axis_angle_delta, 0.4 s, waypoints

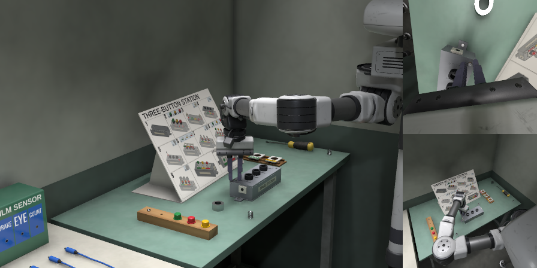R 623 141 66, -1 0 -100, 86 51 -1, 16. Camera -208 1552 675, 54 -80 -28, -83 -56 -1

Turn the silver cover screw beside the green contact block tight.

position: 0.0 0.0 0.0; rotation: -0.01 -0.01 1.00 8.8; gripper: 0.0
